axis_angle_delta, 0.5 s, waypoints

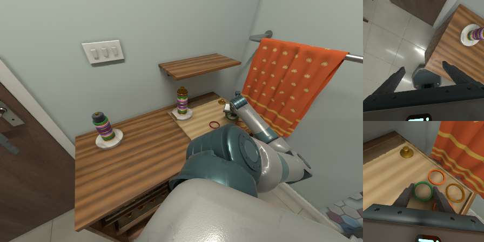R 48 -880 25, 1 -64 -77, -100 -2 0, 65. L 602 -27 305, 0 0 -100, 0 -100 0, 128. Base. Head -66 41. Camera 86 -80 603, 30 -69 -66, -92 -40 0

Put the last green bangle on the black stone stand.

right position: 6.3 5.4 5.4; rotation: -0.84 0.16 0.52 0.5; gripper: 6.0
left position: 0.0 0.0 0.0; rotation: 0.24 -0.97 -0.11 0.3
base: 0.0 0.0 0.0
